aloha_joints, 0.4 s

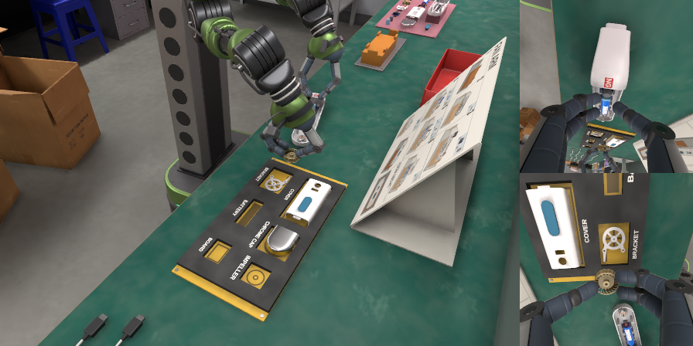R joints 43 4 102 28 -78 142, 445 -486 64, 0 8 -100, -100 4 1, 20, tips 0 -18 128, 12 19 131, -12 20 131. L joints -55 9 94 -25 -66 -105, 406 -226 70, 1 -44 -90, 99 14 -5, 16, tips 0 17 145, 12 -16 146, -12 -16 146. Torso joints 609. Base. Camera 676 -1121 603, -33 68 -66, 90 43 0
[-0.956, 0.155, 1.639, -0.431, -1.156, -1.827, 0.13, 0.000, 0.017, 0.145, 0.012, -0.016, 0.146, -0.012, -0.016, 0.146, 0.759, 0.075, 1.778, 0.495, -1.358, 2.470, 0.16, 0.000, -0.018, 0.128, 0.012, 0.019, 0.131, -0.012, 0.020, 0.131, 0.609, 0.000, 0.000, 0.000]

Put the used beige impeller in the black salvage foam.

[-0.903, -0.022, 1.805, -0.415, -0.987, -1.799, 0.13, 0.000, 0.017, 0.145, 0.012, -0.015, 0.146, -0.012, -0.016, 0.146, 0.867, 0.286, 1.494, 0.459, -1.253, 2.457, 0.04, 0.000, 0.008, 0.107, 0.012, -0.004, 0.117, -0.012, -0.003, 0.116, 0.609, 0.000, 0.000, 0.000]
